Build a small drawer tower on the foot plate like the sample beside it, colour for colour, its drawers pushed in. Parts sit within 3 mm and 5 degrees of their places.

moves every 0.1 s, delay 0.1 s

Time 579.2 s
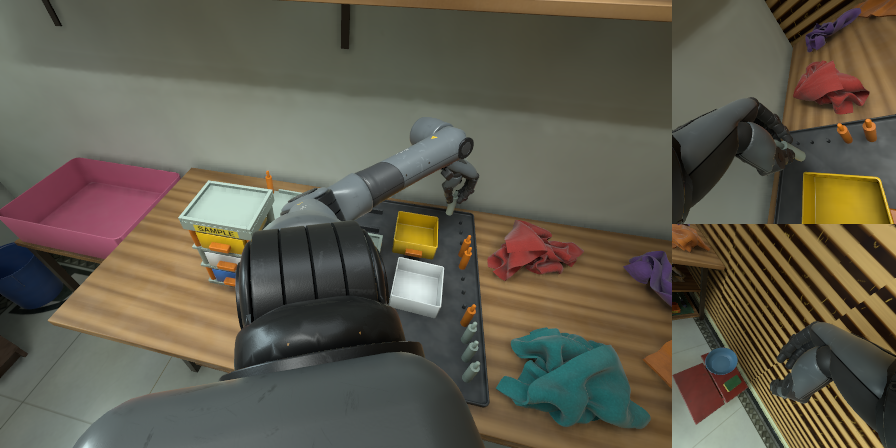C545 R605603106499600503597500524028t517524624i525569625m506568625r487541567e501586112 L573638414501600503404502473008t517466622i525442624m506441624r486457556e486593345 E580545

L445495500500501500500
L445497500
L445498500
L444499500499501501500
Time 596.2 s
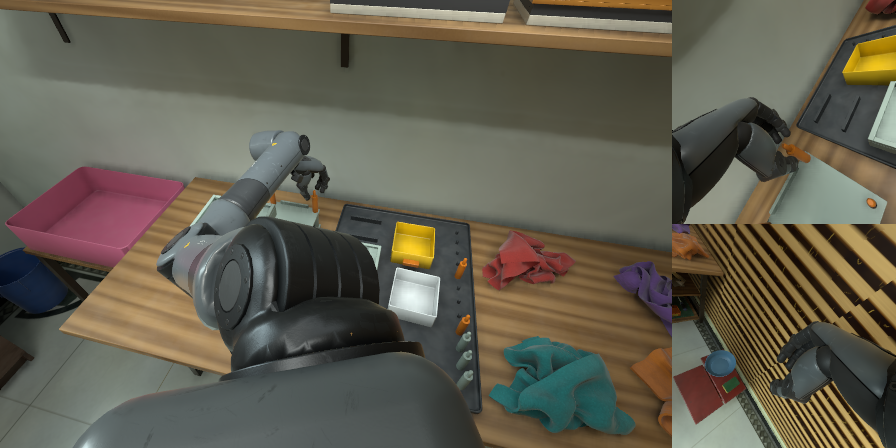C545 R605603106499600503597500524028t517524624i525569625m506568625r487541567e501586112 L484645430502600505429505430036t517479623i526427624m506427624r487460563e448593325 E580545

L510481487500506501500t499501501m500500501
L518489477500508500500r500500502
L525498467499511500500
L531503461499514500500
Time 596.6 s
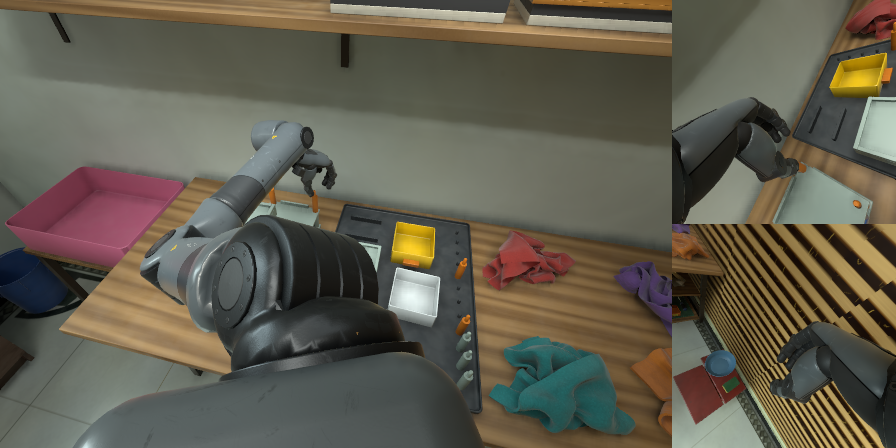C545 R605603106499600503597500524028t517524624i525569625m506568625r487541567e501586112 L491639421502600505421504439037t517480624i526426624m506426625r487460566e445593321 E580545

L533506458499516500500
L534507458500517500500
L534508458500517500500
L533508458499518500500
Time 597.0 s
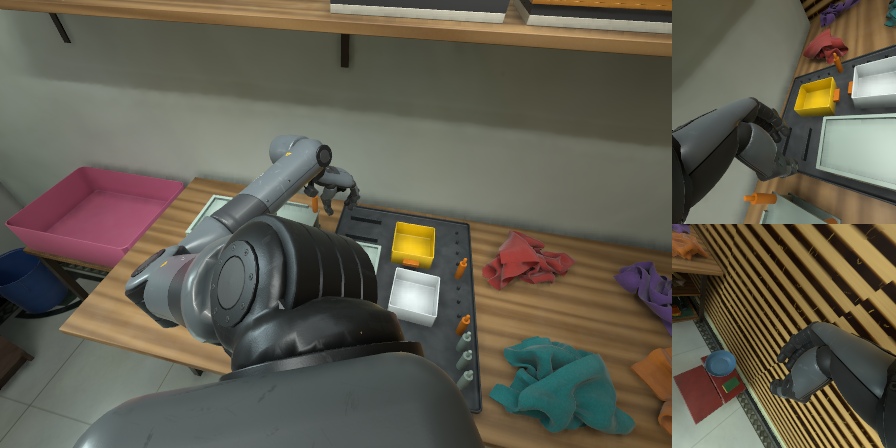C545 R605603106499600503597500524028t517524624i525569625m506568625r487541567e501586112 L506642402502600505408504461037t516480624i526426624m506427625r487460566e442596314 E580545

L533507458499518500500
L533507458499518500500
L533507459499519500500
L533507459499519500500
